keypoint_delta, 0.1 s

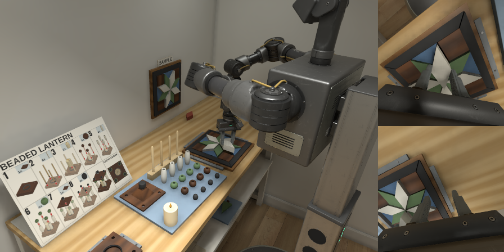R 236 672 1357, 0 100 0, 69 0 72, 50. L 209 705 1167, 0 100 0, -98 0 -22, 41. Base. Camera 779, 1 47 88, 100 -3 0

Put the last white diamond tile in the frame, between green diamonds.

R500500500 L501520499538500510461501493 B500500500
